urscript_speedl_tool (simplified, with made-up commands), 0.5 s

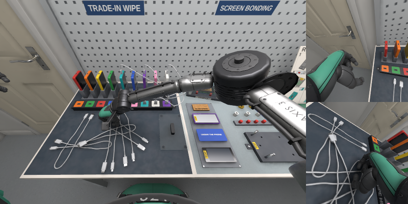R -207 486 289, -1 100 -1, -94 -1 34, 9, tips 17 30 107, 18 65 108, 6 43 74, -10 41 66, -22 39 60. L -498 234 293, 23 96 16, 57 0 -82, 26, tips 15 -18 124, 15 -75 125, 6 -43 74, -10 -40 66, -21 -39 59. Base. Head 0 43. Camera 489, 0 74 67, 100 0 0

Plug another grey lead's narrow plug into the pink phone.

right: speedl(in_tool([-0.002, -0.001, 0.017, 0.00, 0.00, 0.00]), a=5)
right: rq_move(232)
right: set_thumb([0.000, 0.000, 0.000])
right: set_index([0.000, 0.000, 0.000])
right: set_middle([0.000, 0.000, 0.000])
right: set_ring([0.000, 0.000, 0.000])
right: set_little([0.000, 0.000, 0.000])
left: speedl(in_tool([0.000, 0.000, 0.000, 0.00, 0.00, 0.00]), a=5)
left: rq_move(186)
left: set_thumb([0.000, 0.000, 0.000])
left: set_index([0.000, 0.000, 0.000])
left: set_middle([0.000, 0.000, 0.000])
left: set_ring([0.000, 0.000, 0.000])
left: set_little([0.000, 0.000, 0.000])
set_base([0.000, 0.000, 0.000])
set_head([0.00, 0.00])
